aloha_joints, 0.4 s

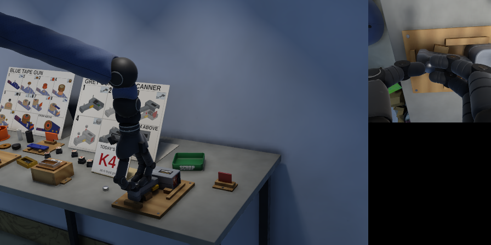R joints 108 -5 107 122 67 6 -161, 505 -613 881, 0 -1 -100, 71 -71 1, 6, tips 0 -19 158, 15 9 160, -15 10 160. Torso joints 634. Camera -708 -585 1520, 93 -14 -34, -17 -98 -5
[1.879, -0.082, 1.873, 2.125, 1.166, 0.113, -2.809, 0.04, 0.000, -0.019, 0.158, 0.015, 0.009, 0.160, -0.015, 0.010, 0.160, 0.634]

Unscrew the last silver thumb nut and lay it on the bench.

[1.898, -0.077, 1.888, 2.129, 1.145, 0.115, -2.483, 0.08, 0.000, -0.023, 0.158, 0.015, 0.013, 0.160, -0.015, 0.014, 0.160, 0.635]
